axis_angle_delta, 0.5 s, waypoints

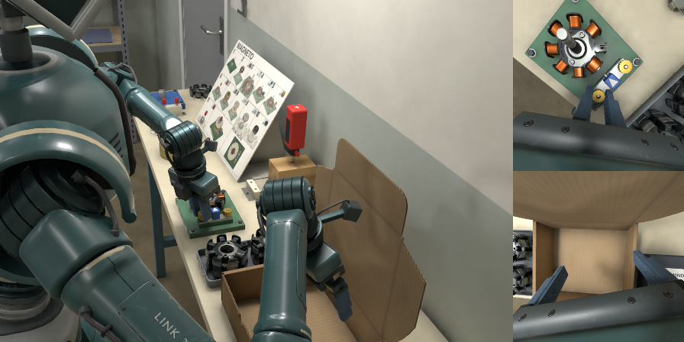R 417 -178 148, 36 10 -93, 26 -97 0, 110. L 327 230 49, 20 12 -97, 50 -87 -1, 19. Base. Camera 95 -741 720, 30 82 -49, 94 -33 3

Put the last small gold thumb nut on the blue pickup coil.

right position: 0.0 0.0 0.0
left position: 0.1 0.0 0.0; gripper: 3.4
base: 0.0 0.0 0.0
